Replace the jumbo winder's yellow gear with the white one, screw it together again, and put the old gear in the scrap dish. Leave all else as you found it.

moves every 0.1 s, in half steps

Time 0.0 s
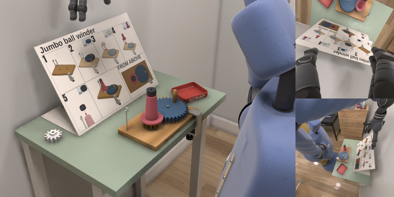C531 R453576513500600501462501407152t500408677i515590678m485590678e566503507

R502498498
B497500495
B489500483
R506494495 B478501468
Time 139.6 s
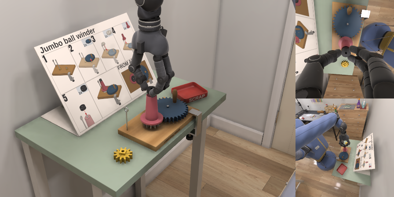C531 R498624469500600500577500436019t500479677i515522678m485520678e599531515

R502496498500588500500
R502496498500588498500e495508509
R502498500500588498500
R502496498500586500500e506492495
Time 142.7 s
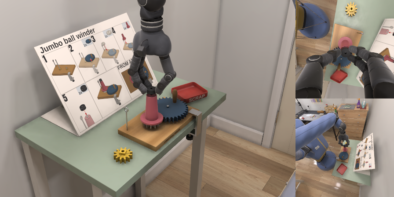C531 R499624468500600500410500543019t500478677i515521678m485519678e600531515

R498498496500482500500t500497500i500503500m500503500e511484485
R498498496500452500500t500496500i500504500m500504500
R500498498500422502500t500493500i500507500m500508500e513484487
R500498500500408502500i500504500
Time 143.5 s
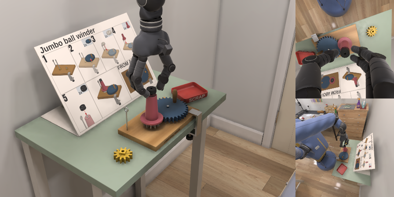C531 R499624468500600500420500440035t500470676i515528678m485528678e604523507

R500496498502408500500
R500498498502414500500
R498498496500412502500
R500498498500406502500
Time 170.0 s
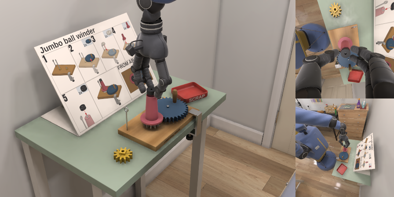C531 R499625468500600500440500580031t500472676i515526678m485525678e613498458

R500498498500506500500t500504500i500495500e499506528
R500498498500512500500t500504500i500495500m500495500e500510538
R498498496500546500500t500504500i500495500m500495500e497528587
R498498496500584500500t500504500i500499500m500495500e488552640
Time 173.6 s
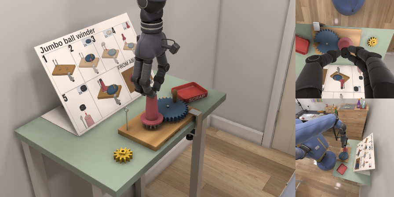C531 R499625469500600500438500422018t500478676i515518678m485520678e603526511

R498498500502522500500e507486485
R498498500500522500500e509486485
R500498498500494500500e499506508
hold
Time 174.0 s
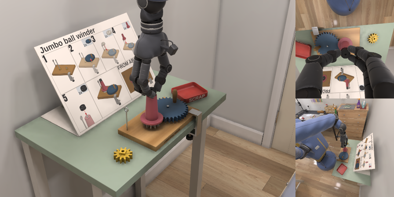C531 R499625468500600500432500427018t500478676i515517678m485520679e604524509

Rt500509497i500496499
hold
hold
R500496498500498500500t500506498i500497499m500493497
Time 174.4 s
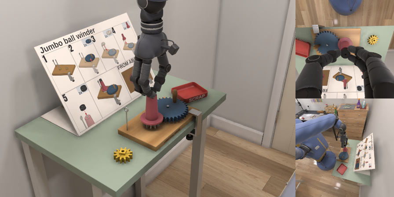C531 R499625468500600500433500425018t500478676i515518678m485520679e604525510

R500496498500496500500t500501500i500499500m500498500
R500494498500498500500t500499500i500501500m500501500
R500488498502502500500t500497500i500502500m500502500
R498462496502502502500t500496500i500504500m500503500
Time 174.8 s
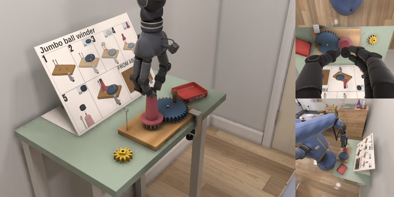C531 R499624469500600500433500425023t500476676i515521679m485523679e604524509

R495436488501500506500t500494500i500506499m500506499e527468469
R482438462504494524500t500487500i500515499m500514499e544474481
R467460431508490541500t500485500i500518500m500516499e543494508
R455486412509486547500i500514500e520506516
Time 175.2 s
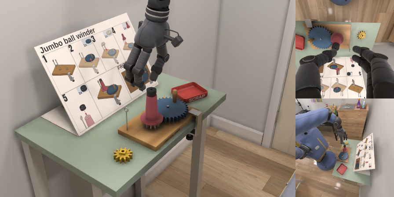C531 R493613459480598504438490422050t500463676i515535678m485536678e611520506

R448508405508484539500m500506500e486506505
R445544409505484510500e428508479
R446576419500484480500e379514456
R451596435496486460500e358524446
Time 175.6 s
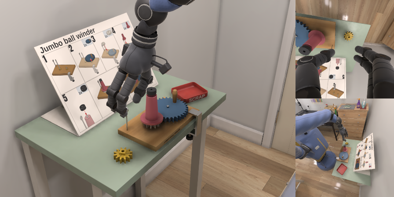C531 R482625441480598504447492415058t500459676i515539678m485540678e596520499

R463596449494488456500e360534444
R477588468495492468500e394538468
R490576485498496484500e433538495
R499548494e467526507
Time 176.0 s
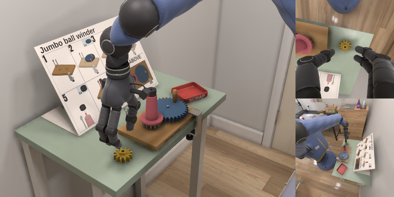C531 R478643436500600501451501413058t500459676i515539678m485540678e574527492

R502520496e489514509
Re497506506
R500500498
hold
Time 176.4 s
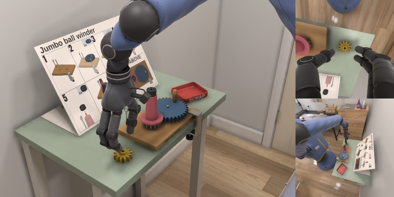C531 R478645435500600501451501413058t500459676i515539678m485540678e572529492

hold
R500524498t500499500i500501500m500501500
R500550498500498500500e477524514
R500560498e473528515
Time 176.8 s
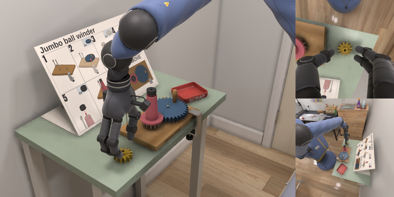C531 R478652435500600501452500412059t500458676i515540678m485540678e570531494

R500552498e477526514
R502534498
R500514498
hold
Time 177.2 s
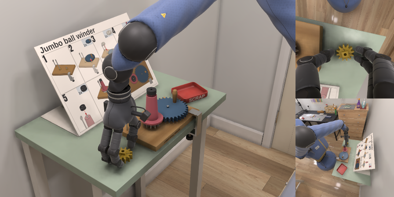C531 R478658436500600501452500412059t500458676i515540678m485540678e566535496

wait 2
Rt500505500i500495500m500495500
hold
Rm500495500
Rt500504500i500495500m500495500
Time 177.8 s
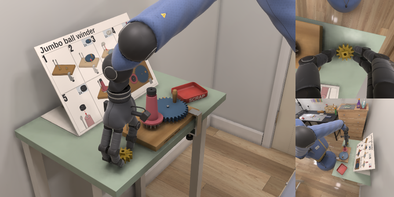C531 R478658436500600500452500412050t500463676i515536678m485536678e566535496

Rt500504500i500495500m500495500
Rt500504500m500495500
Rt500499500i500501500m500499500
Rt500502499i500499499m500498499
Rt500506499i500496499m500496499
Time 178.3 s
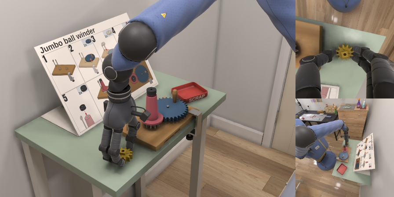C531 R478658436500600501452500412047t500464676i515534678m485533678e566535496

Rt500509498i500494499m500495499
R502480496
R504448498i500493499m500495499
R524426502501500510500e559464508
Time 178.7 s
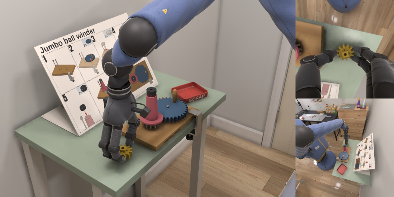C531 R478654435500600500452500412043t500467676i515533678m485531678e569533495

R559422510502498524500m500495499
R588432519505498534500
R601454528506498540500e648480571
R602472532506498540500e650490569
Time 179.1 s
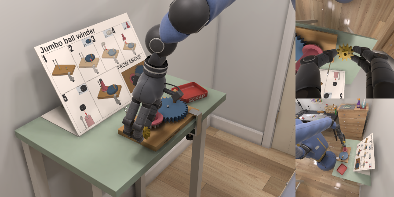C531 R494640440476597504454492412043t500466676i515533678m485531678e596525507

R602476550509498533500e649500563
R596474573511498525500e651508557
R586472594514500515500e644518552
R573474605515500505500e627524543
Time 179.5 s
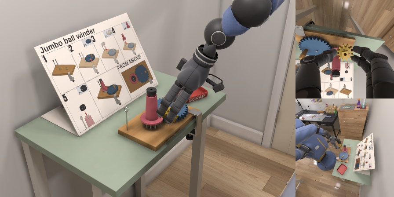C531 R515634456456589511457489410043t500466676i515533678m485531678e629526519

R559476611514500497500e610528535
R550476618513502493500e596528531
R545482622509502487500e581534530
R539488625504502479500e563536530
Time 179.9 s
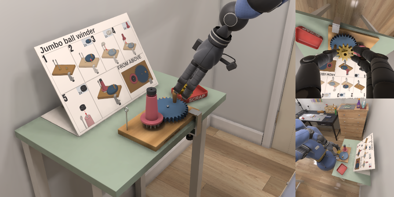C531 R527629482459590517457498410043t500466676i515533678m485531678e652534527

R531498630497500472500e535534527
R521508631490498465500e503528526
R513520631484498457500e464518522
R507532628479500454500e431508513
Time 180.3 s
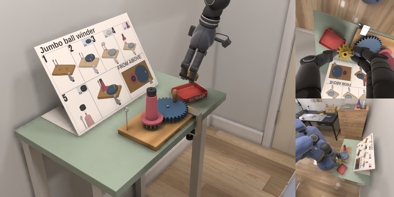C531 R533632511482598509459501409043t500466676i515533678m485531678e654540533

R501550592482500464500e431492497
R499564546492500479500e449490495
R501546514e472498501
R500520502e488504503
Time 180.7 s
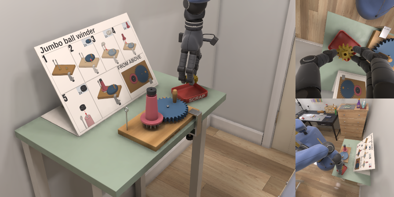C531 R534644524500600500459500409043t500466676i515533678m485531678e645540533

hold
hold
R498498498
hold
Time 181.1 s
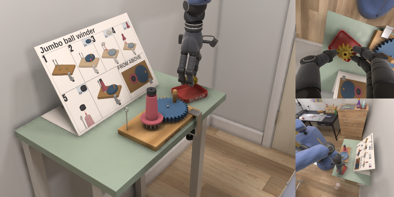C531 R534644524500600501459501409043t500466676i515533678m485531678e644540533

R500500498
R502516500500502500500
R503536506
R501546506500502500500
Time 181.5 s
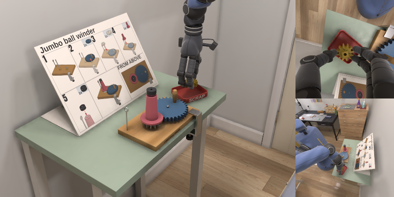C531 R534649525500600501458501409043t500466676i515533678m485531678e643542535

R500542502e494522519
R502532498e495516513
R502520496e499512510
R500508496
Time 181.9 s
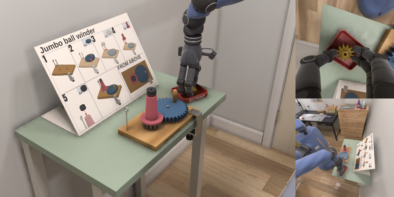C531 R534657526500600501458501409043t500466676i515533678m485531678e642545538

R500500498
hold
hold
R500496498500498500500t500506499m500496499
R500490498500496500500t500502500i500497500m500498500
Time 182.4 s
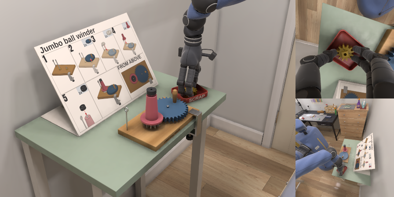C531 R534657526500600500458500409043t500466676i515533678m485531678e642545538

R500464498t500499500i500501500m500501500
R502432496502500502500t500498500i500502500m500502500
R511400487509502507500t500497500i500503500m500504500e543464468
R522384476516504516500t500496500i500504500m500505500e572460459
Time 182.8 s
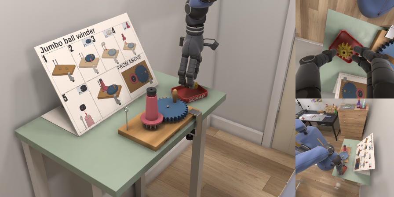C531 R535644525497600503459501409047t500464676i515535678m485533678e647540533

R534388462525502528500t500490500i500510500m500512500e607472461
R546402455534500535500t500486500i500515500m500516500e625488465
R549412453536500539500t500488500e625498465
R546418453536500539500e615502464
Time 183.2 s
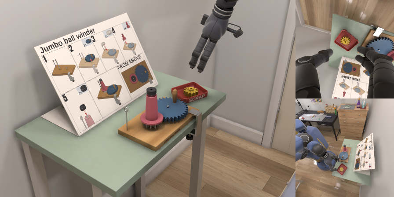C531 R544622517473593525456511411074t500451676i515548678m485547678e673536524

R534432460529500531500t500497500
R525452471520500522500
R513474485511500511500
R505488493
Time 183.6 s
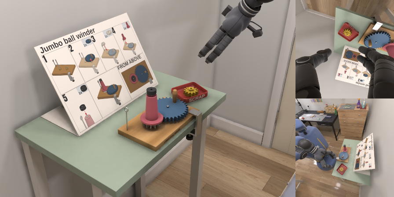C531 R549610512457581540453518413079t500449676i515550678m485550678e686536519

hold
R500496496500500500500
hold
hold
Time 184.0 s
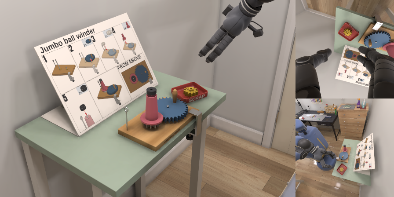C531 R549610511457581540453518413079t500449676i515550678m485550678e686536519

hold
hold
hold
hold
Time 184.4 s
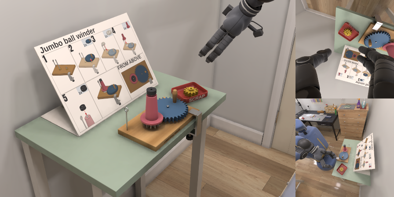C531 R549610511457581540453518413079t500449676i515550678m485550678e686536519

hold
hold
